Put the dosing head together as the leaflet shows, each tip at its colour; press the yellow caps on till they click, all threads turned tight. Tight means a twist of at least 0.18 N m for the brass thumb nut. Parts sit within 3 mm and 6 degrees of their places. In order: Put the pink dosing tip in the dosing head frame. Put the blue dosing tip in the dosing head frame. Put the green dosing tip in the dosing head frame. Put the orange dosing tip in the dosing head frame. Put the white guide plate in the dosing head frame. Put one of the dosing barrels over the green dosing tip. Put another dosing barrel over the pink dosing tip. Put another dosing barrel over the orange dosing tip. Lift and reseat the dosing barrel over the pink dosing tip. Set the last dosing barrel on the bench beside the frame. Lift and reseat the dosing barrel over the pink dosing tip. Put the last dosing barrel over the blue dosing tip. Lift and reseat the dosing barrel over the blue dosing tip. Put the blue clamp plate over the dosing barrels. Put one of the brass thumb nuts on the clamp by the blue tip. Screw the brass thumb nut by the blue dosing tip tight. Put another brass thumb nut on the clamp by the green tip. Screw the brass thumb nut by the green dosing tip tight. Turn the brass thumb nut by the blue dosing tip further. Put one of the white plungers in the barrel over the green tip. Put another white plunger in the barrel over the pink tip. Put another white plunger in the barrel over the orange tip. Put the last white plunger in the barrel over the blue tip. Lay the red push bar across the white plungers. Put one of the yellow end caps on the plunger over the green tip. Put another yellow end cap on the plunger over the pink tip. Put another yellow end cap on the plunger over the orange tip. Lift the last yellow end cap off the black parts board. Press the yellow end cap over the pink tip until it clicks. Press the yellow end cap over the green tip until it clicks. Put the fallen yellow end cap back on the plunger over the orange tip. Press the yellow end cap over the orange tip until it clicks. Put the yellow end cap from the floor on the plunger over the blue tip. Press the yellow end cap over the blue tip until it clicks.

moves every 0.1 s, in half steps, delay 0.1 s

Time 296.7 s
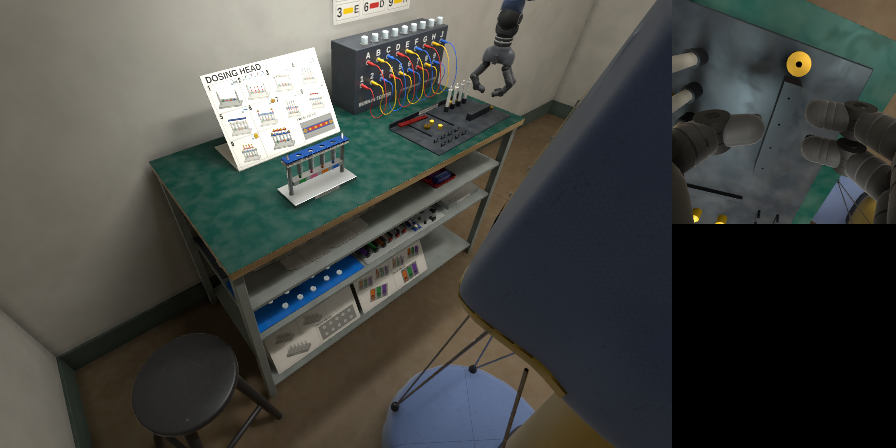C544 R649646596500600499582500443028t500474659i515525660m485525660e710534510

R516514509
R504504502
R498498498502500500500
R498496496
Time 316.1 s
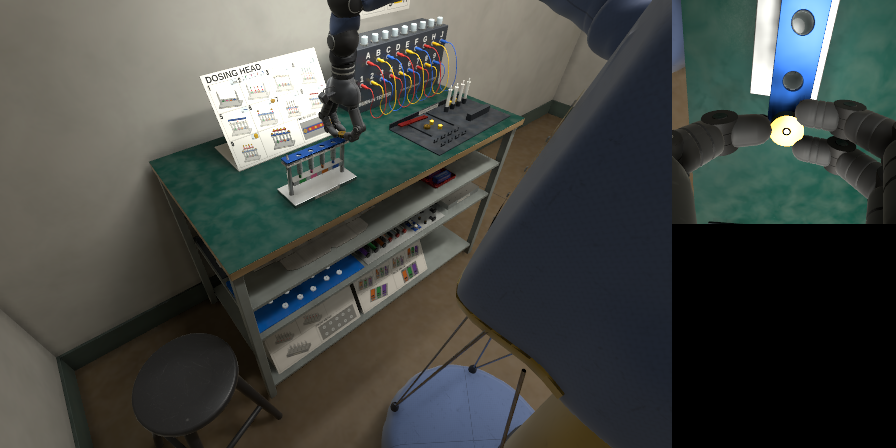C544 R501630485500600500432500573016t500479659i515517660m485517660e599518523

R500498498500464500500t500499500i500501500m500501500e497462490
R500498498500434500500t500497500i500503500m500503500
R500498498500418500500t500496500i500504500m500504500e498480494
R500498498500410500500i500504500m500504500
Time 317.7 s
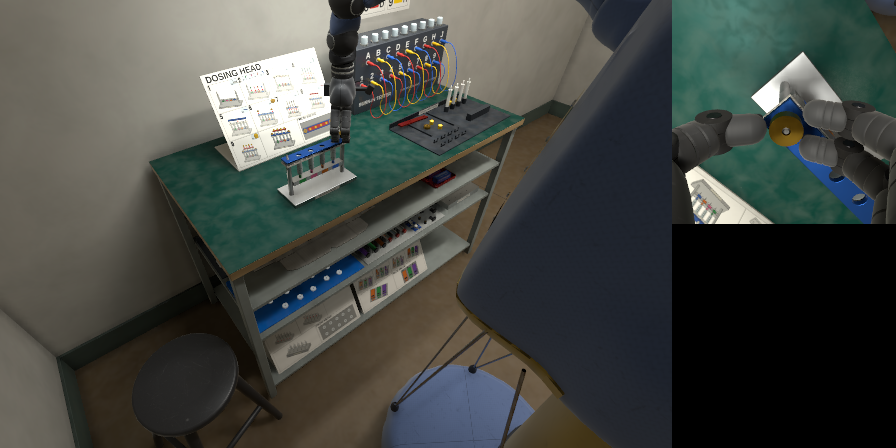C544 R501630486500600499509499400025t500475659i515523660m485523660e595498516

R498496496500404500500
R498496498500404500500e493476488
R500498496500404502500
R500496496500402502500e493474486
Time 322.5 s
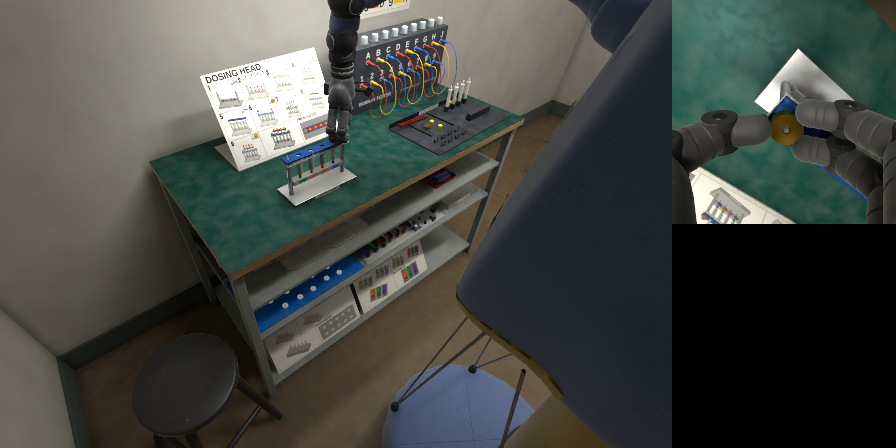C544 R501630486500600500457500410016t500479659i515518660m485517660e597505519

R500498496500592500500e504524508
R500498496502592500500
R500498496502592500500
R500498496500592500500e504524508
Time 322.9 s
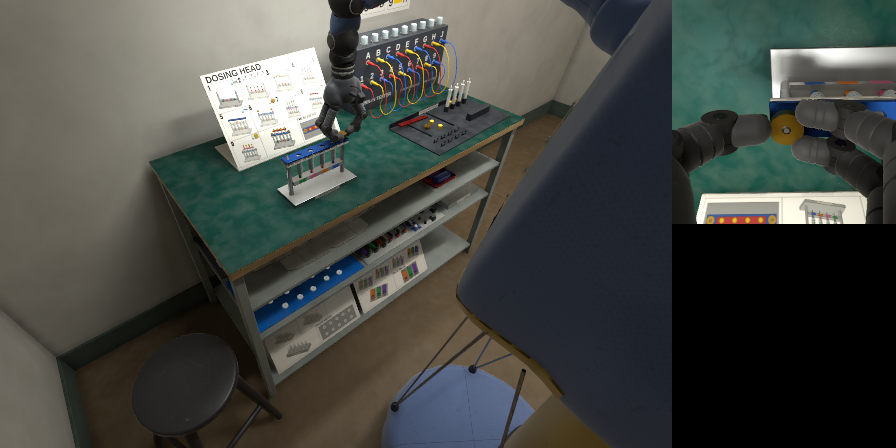C544 R501630486500600500408500460016t500479659i515518660m485517660e598511521

R498498496500594500500
R498498496500592500500
R498498496500592500500e504522506
R498498496500590500500
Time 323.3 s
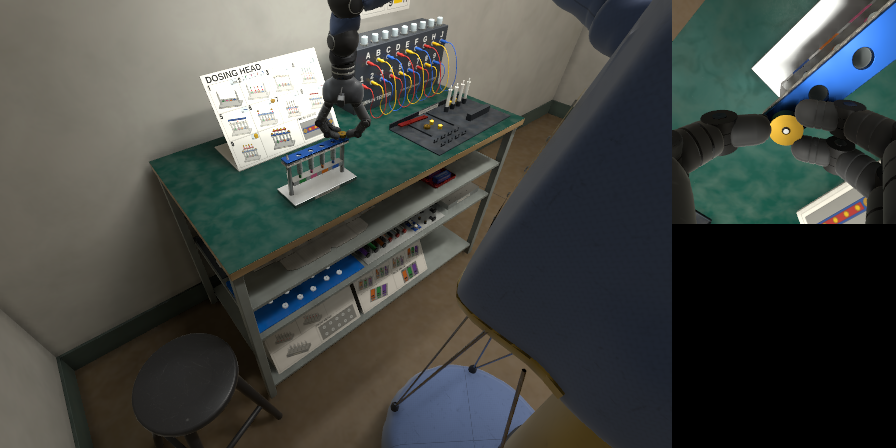C544 R501630485500600500405500531016t500479659i515517660m485517660e598515522

R498496496502564500500
R498498498500526500500
hold
hold
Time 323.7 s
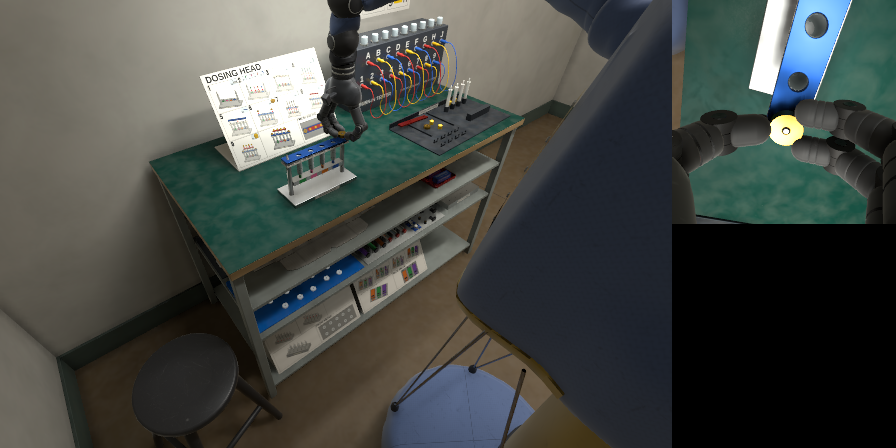C544 R501630485500600499423500564016t500479659i515517660m485517660e599517523

R500498498500500500500
hold
hold
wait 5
Rt500504498m500498499e498494498
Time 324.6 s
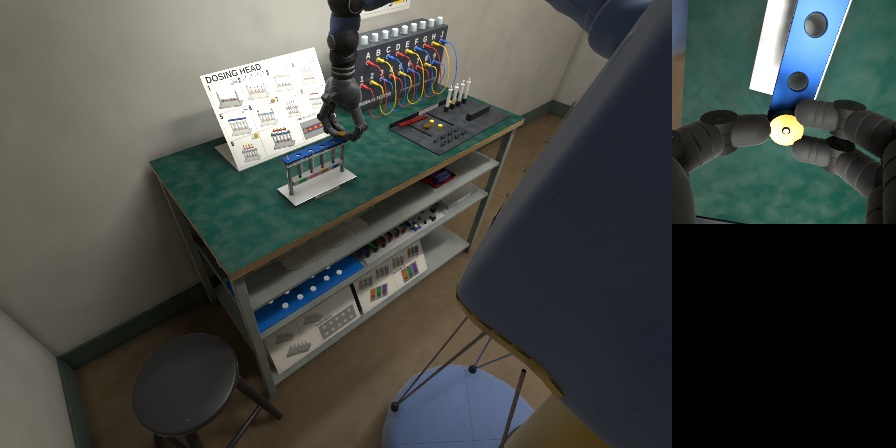C544 R501630485500600499423500564016t500479659i515517660m485517660e599517523

R498498498502492500500t500502499i500499499m500499499e496476494
R498498498502460500500t500499500i500501500m500501500e495464490
R500496498500430500500t500498500i500502500m500502500
R500496498500416500500t500497500i500503500m500504500e500478494
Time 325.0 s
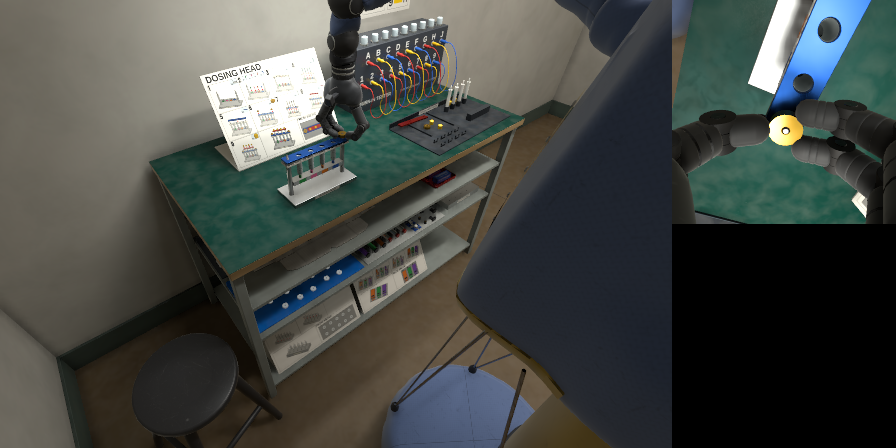C544 R501630485499600500408500540019t500477659i515518660m485518660e598511521

R502498498500408500500t500496500i500504500m500504500
R500498498500406500500t500497500e498480494
R500498498500408500500t500499500i500503500m500503500
R498496498500408500500t500501500e494482492
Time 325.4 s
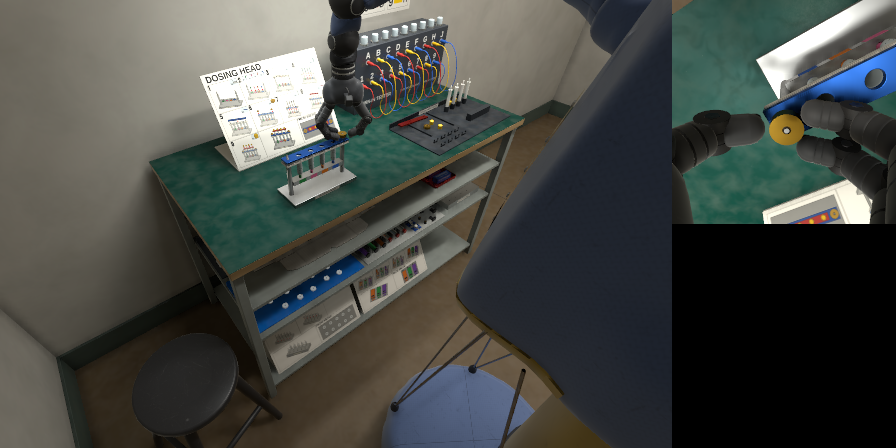C544 R501630486499600500404499470026t500474659i515522660m485522660e597506519

R500496498500410500500
R498496498500412500500
R500498498500414498500
R500498498500410500500
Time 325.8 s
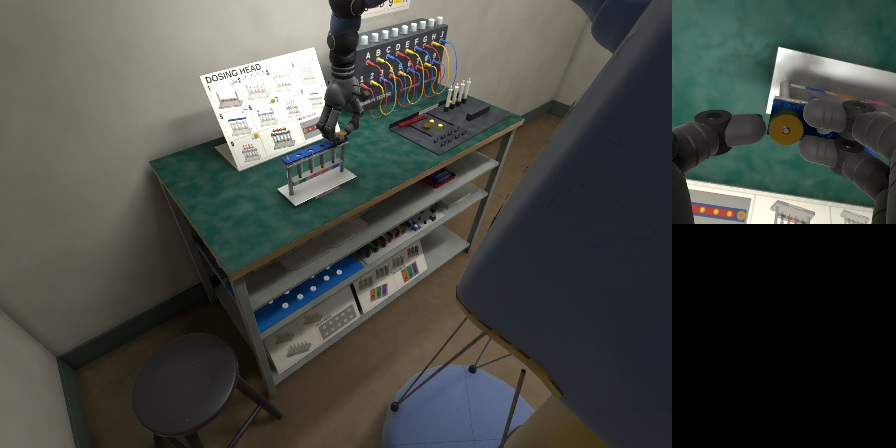C544 R501630486500600500445500417026t500475659i515523660m485523660e596502518

R498496498500408500500
R498496498500406500500
R498498496500404500500e492482492
R500498496500404500500
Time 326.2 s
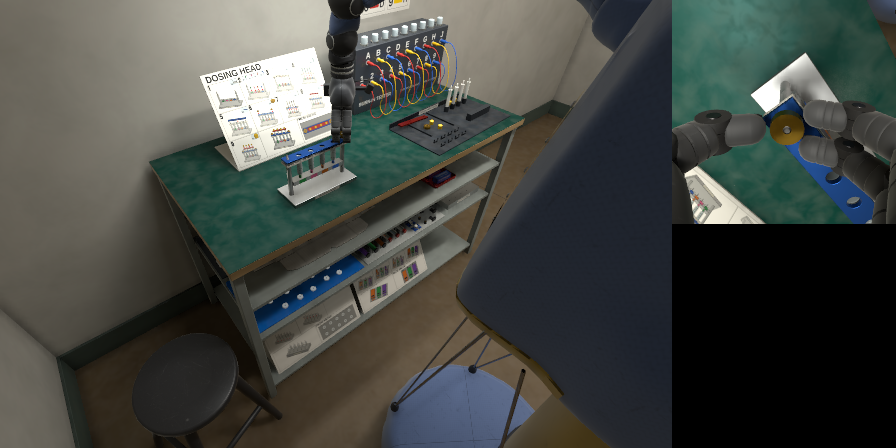C544 R501631486500600499515499401026t500475659i515523660m485523660e595498516

R500496496500404500500e493476488
R498498496500404500500
R498498496500404500500e491476487
R498496498500402502500
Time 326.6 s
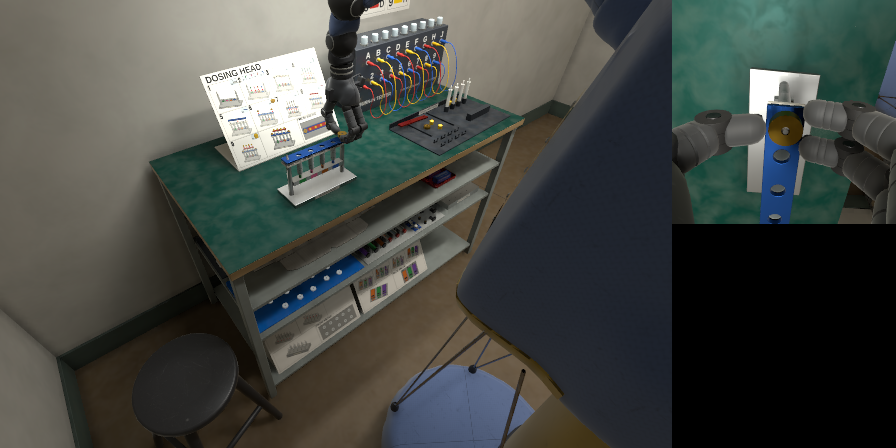C544 R500631486500600500578500437026t500475659i515523660m485523660e593492513

R500496496500404502500e493476486
R502498496500404500500
R500496496500402500500
R498498496500404500500e489476483
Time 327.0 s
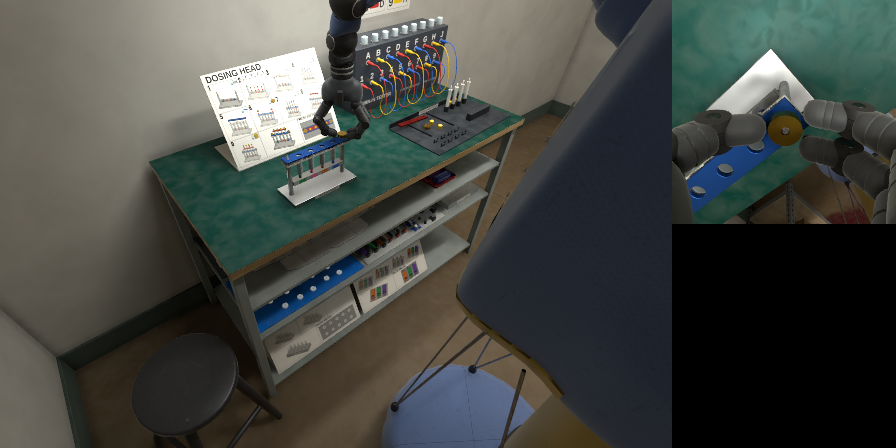C544 R501630485500600500600500507026t500475659i515523660m485523660e591486509

R500496496500402500500
R500496496500404500500
R500498496500404500500e489476481
R502498496500402500500
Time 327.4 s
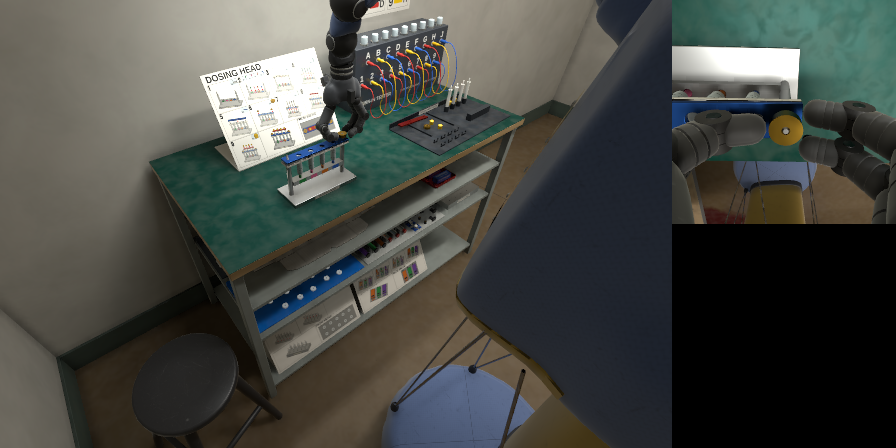C544 R500631485500600500569500573026t500475659i515523660m485523660e588479504

R502496496500402500500e487474479
R502496498500402500500
R502498498500404500500e487476479
R500498496500404500500
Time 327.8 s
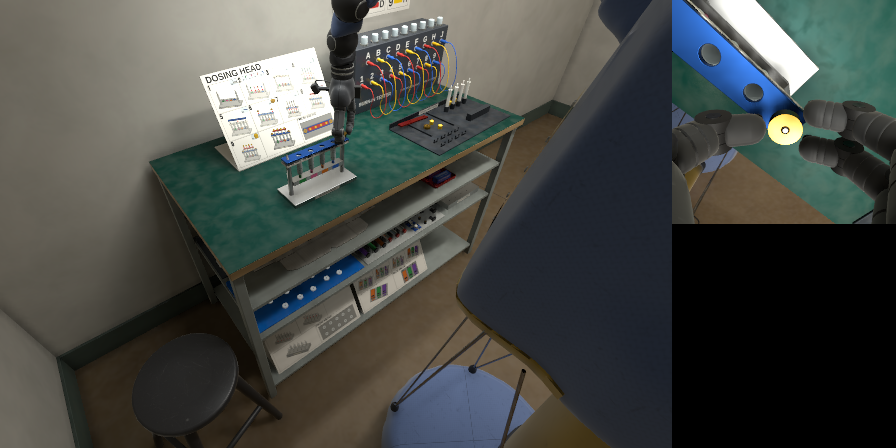C544 R501631485500600500500500600026t500475659i515523660m485523660e585473499

R500496496500420500500
R502496498500456500500
R500496498
hold
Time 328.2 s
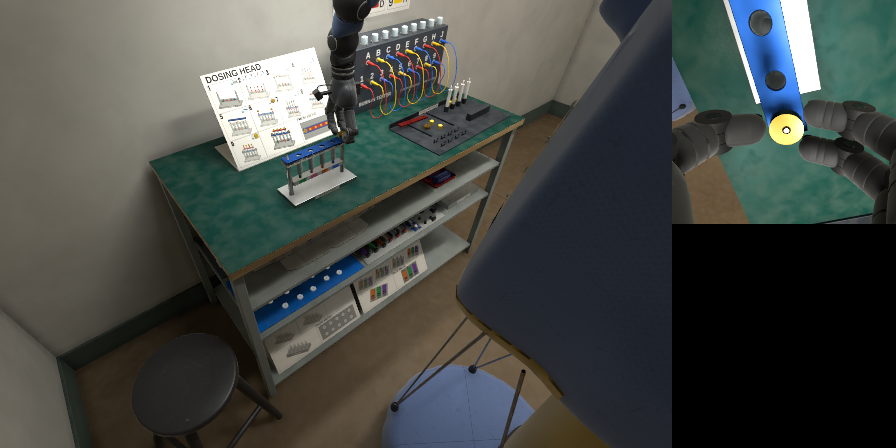C544 R501630485500600500463500593026t500475659i515523660m485523660e584470496

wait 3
R500496496
hold
hold
Rt500503499i500498500m500498500
R498498496500502500500t500506499i500495500m500496500e505516514
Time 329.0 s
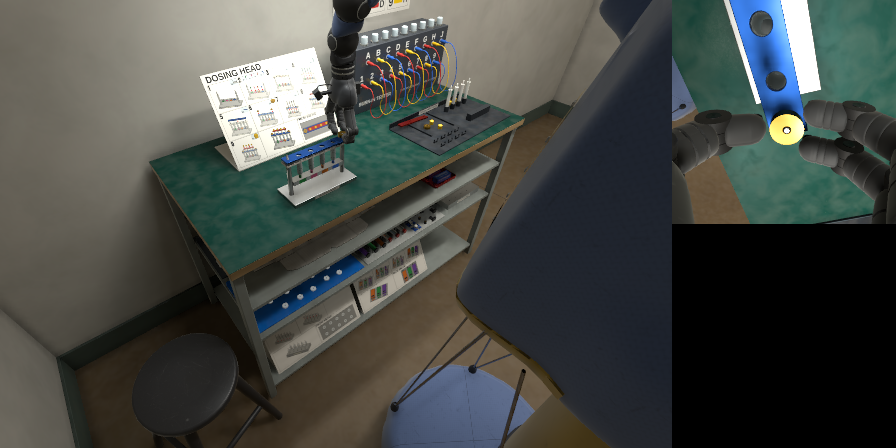C544 R501630485500600500463500593026t500475659i515523660m485523660e584470496

R498498496500504500500t500505500
R500498498500510500500t500504500i500495500m500496500
R500498498500542500500t500498500i500495500m500500501
R498498498500578500500t500499499i500499500
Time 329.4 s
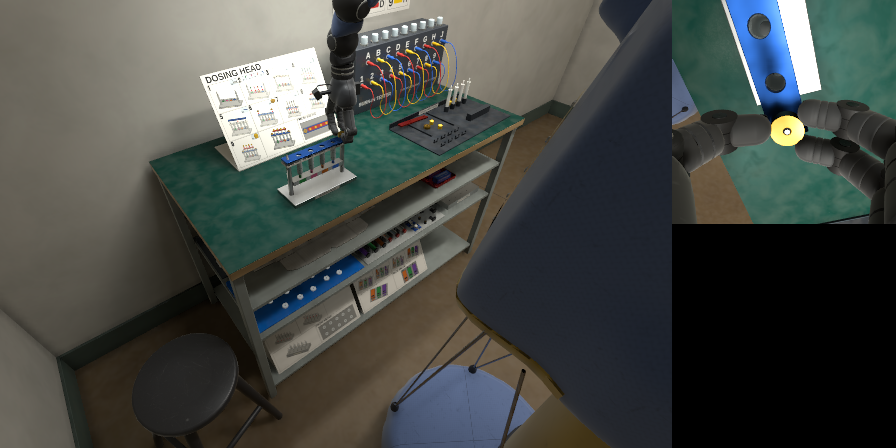C544 R501630485500600500471500596017t500479659i515519660m485520660e585473499

R498498498500594500500t500501498i500500499m500499499
R500498498500596500500t500504498i500499498m500497498e511532525
R500498498502598500500i500497498m500496498
R498498496502598500500
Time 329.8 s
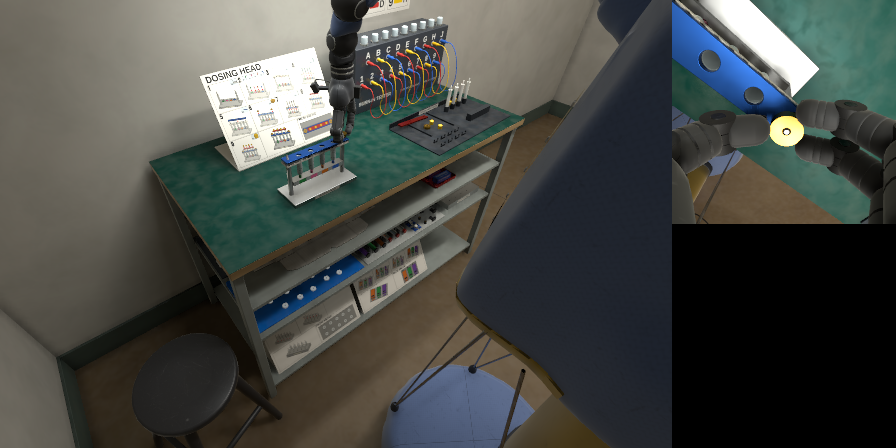C544 R500630485500600500541500591017t500479658i515518659m485519659e588479504

R498498498500598500500t500504499i500497499m500496499e511532523
R500498498500598500500
R500496498502596500500i500497499
R500498498500596500500e509532521
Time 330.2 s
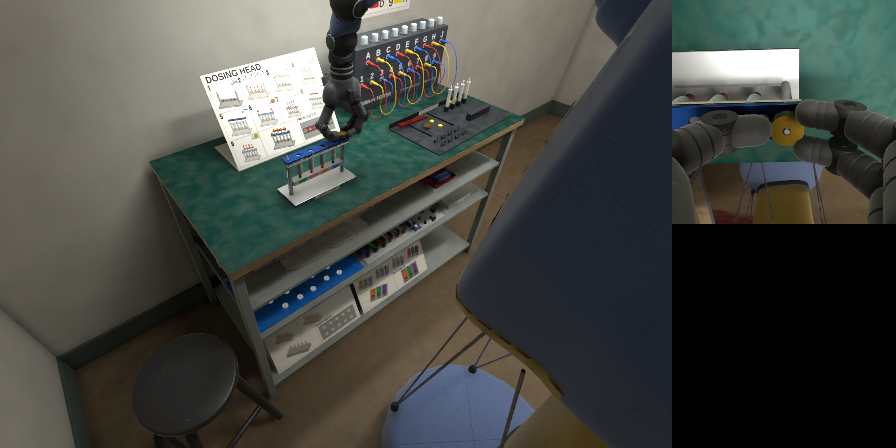C544 R500630485500600500592500539016t500479658i515518659m485518660e591486509

R500498498500598500500
R500498496502598500500
R500498496502596500500e505532516
R500498498500596500500
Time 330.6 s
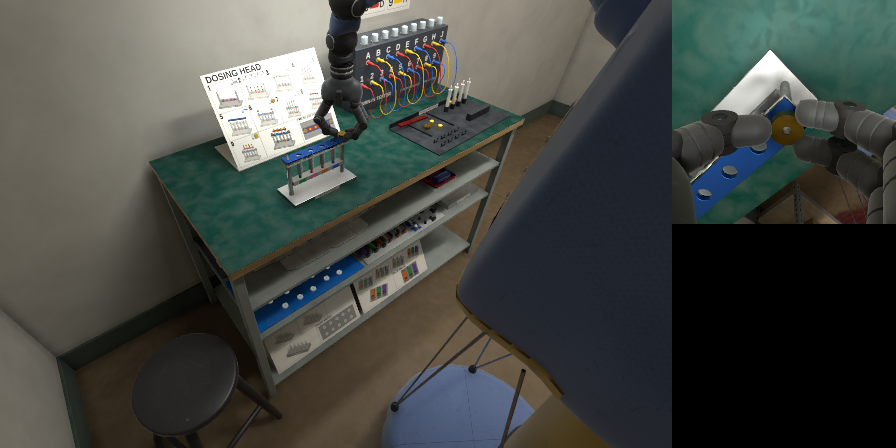C544 R500630486500600500594500465016t500479658i515517659m485518660e593492513

R500498496500598500500e507532516
R500498496500596500500
R500498496500596500500e505528512
R500498496500598500500
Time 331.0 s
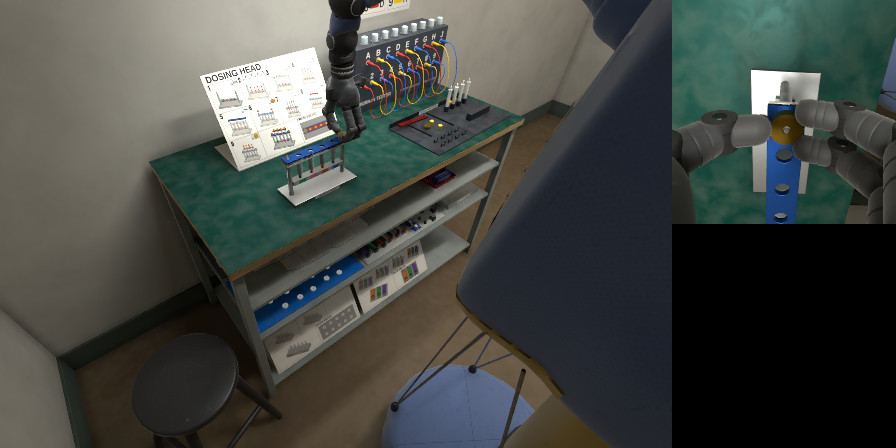C544 R501630486500600500545500411016t500479658i515517659m485518660e595498516

R500498496502594500500
R500498496502592500500e501524510
R500498496500592500500
R498498496500592500500
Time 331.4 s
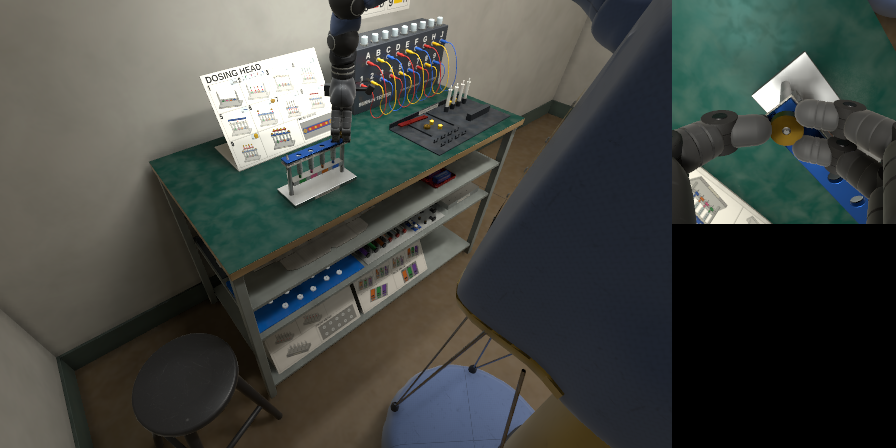C544 R501630486499600500474500403016t500479658i515517659m485518660e597503518

R500498496500594500500e502526508
R498498496500592500500
R498498496500594500500
R498498496500594500500e504524508
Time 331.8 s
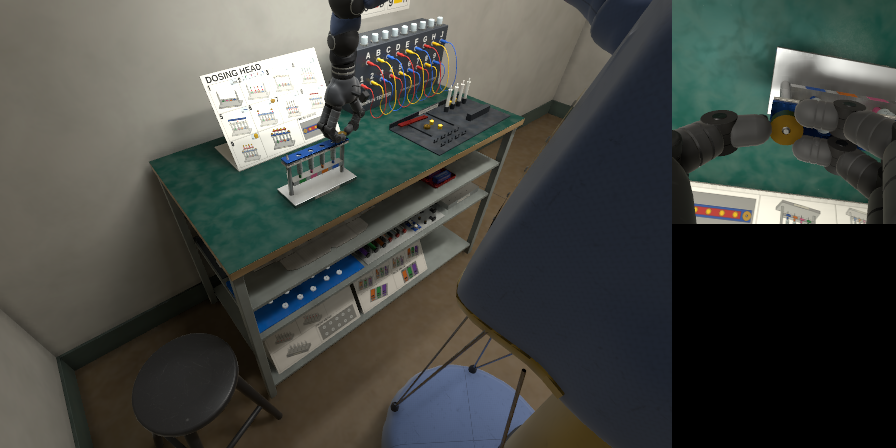C544 R501630486500600500418500443016t500479658i515517659m485518660e598509521

R498498496500594500500
R498496496500592500500
R498498496500592500500e502522506
R498498496500592500500
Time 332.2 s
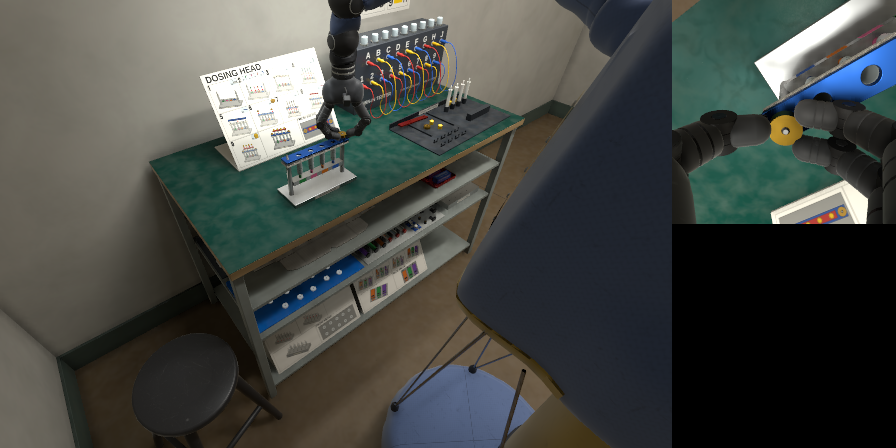C544 R501630485500600500401500512016t500479658i515517659m485518660e598513522

R498498496500592500500
R498498496500566500500e502514504
hold
R500498498502504500500
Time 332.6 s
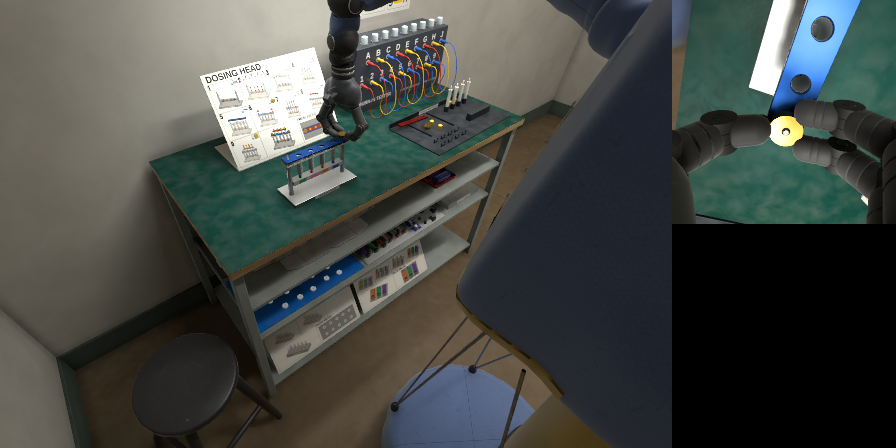C544 R501630485500600500422500563016t500479658i515517659m485518660e598515522

R500498498t500505498i500498500m500497498
hold
Rt500504498i500499500
Rt500502499m500499499
R498498498500496500500t500499500i500500499m500500501e496488496
